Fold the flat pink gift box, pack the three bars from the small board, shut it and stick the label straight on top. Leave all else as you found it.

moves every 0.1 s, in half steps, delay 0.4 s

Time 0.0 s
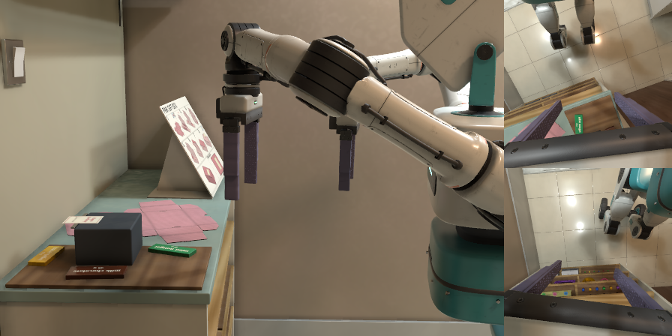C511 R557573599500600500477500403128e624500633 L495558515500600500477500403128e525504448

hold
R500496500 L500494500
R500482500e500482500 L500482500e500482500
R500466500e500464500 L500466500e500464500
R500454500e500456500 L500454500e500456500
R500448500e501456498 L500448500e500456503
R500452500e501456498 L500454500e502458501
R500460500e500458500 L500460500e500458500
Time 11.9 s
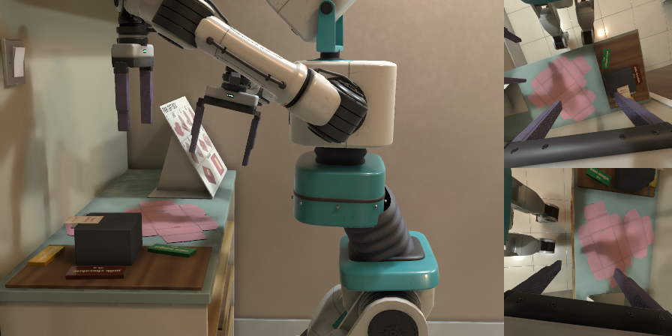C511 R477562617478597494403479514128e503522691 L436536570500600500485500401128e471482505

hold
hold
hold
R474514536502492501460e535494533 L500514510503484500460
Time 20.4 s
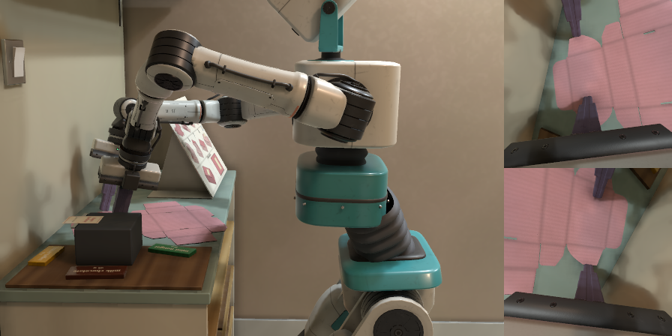C511 R404596619477596482411472464000e484537668 L420598579471594518591522535000e466500505

R513494458478492489500
R515504452474492488500
R516516450472492487500
R514528453474492488500
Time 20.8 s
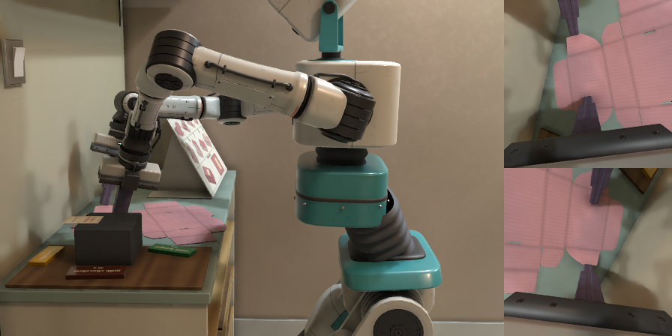C511 R405591617477596482411472465000e484535668 L420598579471594519591522535000e466500505

R511540464480492490500
R506546475486496492500
R502548487492498494500
R503530485494498498500
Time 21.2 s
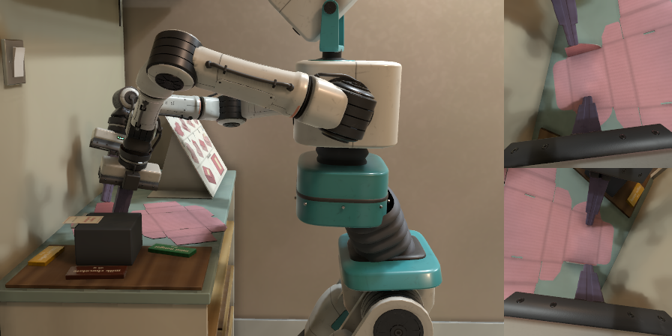C511 R408588608485592463411472464000e484536667 L420598579470594519591522535000e466500506

R500526493
R500526497
R500526497
hold
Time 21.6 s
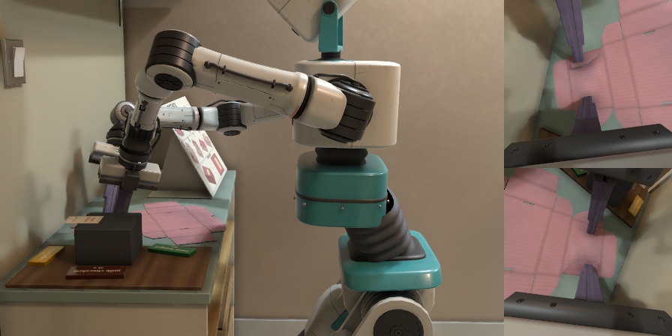C511 R410595603491588454411473464000e484541664 L420598579471594519591521535000e466500505

hold
L508500479486498492500
R500524500 L517476453472492487500
L525474424466490485500
L531488414468492486500
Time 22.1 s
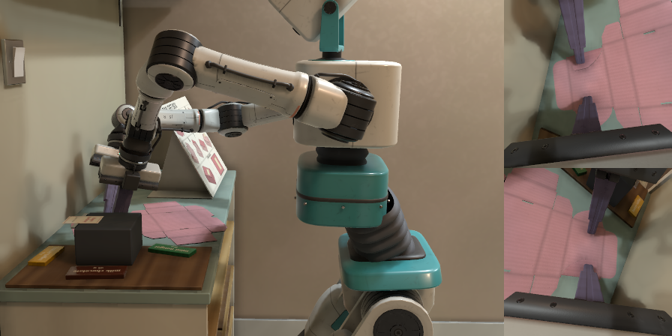C511 R410597602491588453411471465000e484542664 L420598579470594519591522535000e466500506

L526512427475494490500
L515524452486496492500
L506526477e494520491
L500522493e492524494
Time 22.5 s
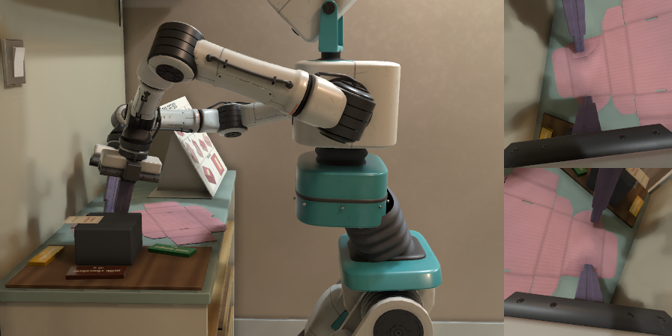C511 R410597602491588453411472464000e484543665 L423595572475597505591521535000e467496507

L497514500e494514501
L496506505e496506505
L493506513e496508512
L489506522500500500500
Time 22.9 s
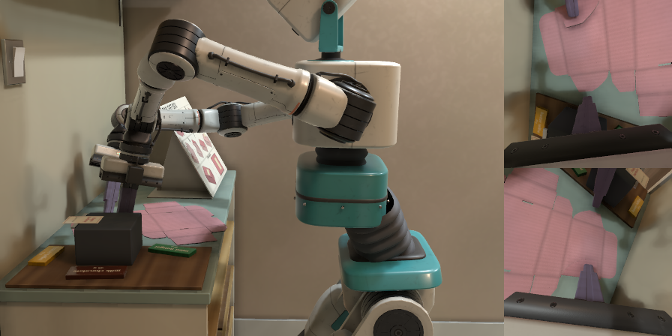C511 R410597602491588453411472465000e484543665 L428597558482598490591520536000e467496505

L488506526502500501500
L489508522506500502500
L491508516512502504500
L492506514517506507500
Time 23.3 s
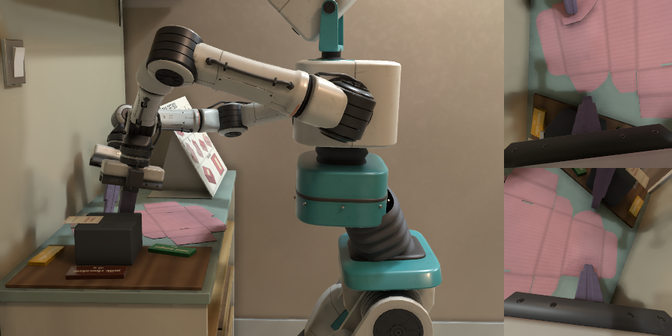C511 R410597602491588453411472465000e484542664 L428599559482598489591521536000e466498505

L492504514520506507500
L495504514520504507500
L495502514515504506500
L495498514512504504500
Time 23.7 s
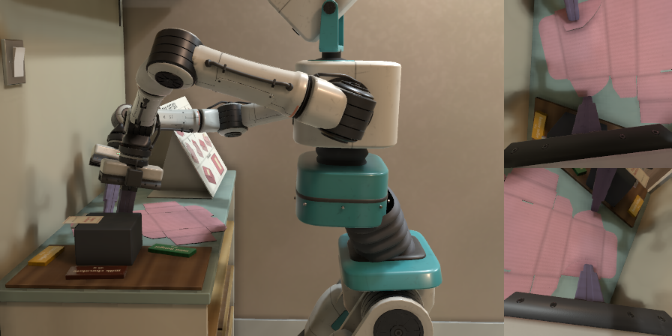C511 R410597602491588453411471465000e484542665 L427599561482598490591521537000e466499506

L495494514506502502500
L495490511500500500500
L493488513497500498500
L495488514497500498500
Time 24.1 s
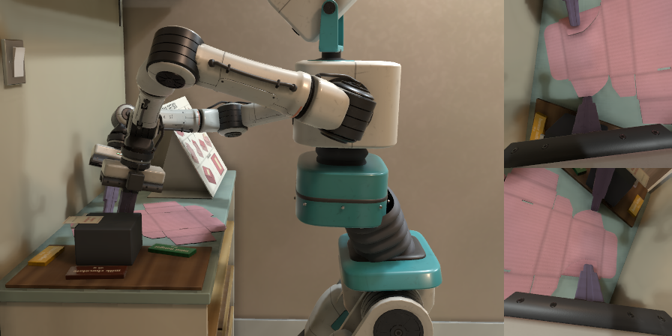C511 R410597602490588453411471465000e484542665 L427598561477597502591521536000e467498499

L493486517498500499500
L492484521498498499500
L490482525502500501500
L489482529506502502500
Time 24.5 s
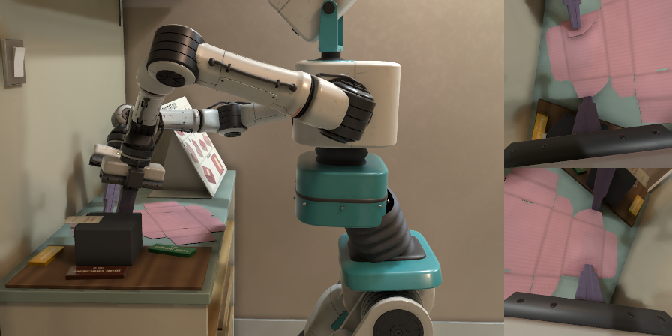C511 R410597602490588453411471465000e484542665 L426597562477597501591521536000e467498499

L490492525
hold
hold
hold
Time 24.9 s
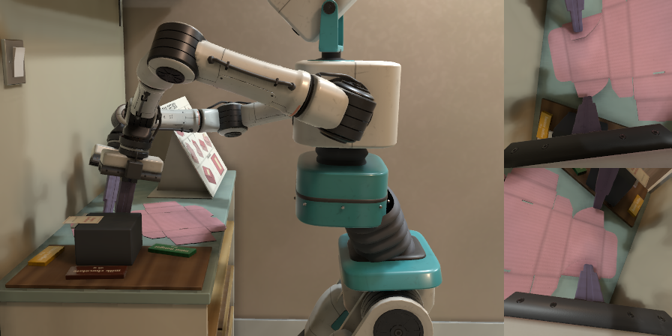C511 R410597602490588453411471465000e484542665 L426594563479598497591521536000e467496503

hold
L490506525510502503500
L483504540518504506500
L480512548520504507500
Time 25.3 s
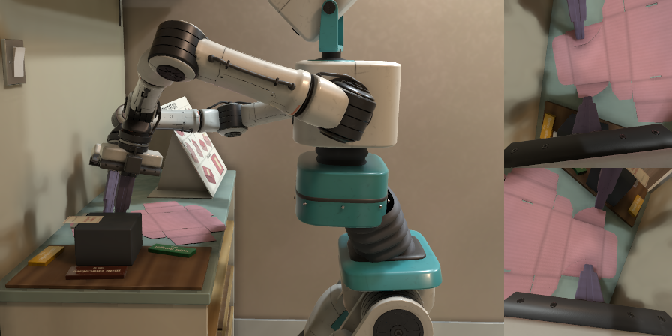C511 R410597602490588453411471465000e484542665 L425591565478598499591521536000e467496503

L482526541516504505500
L486538532513504502500
L491544523509502501500
L495550511504502501500
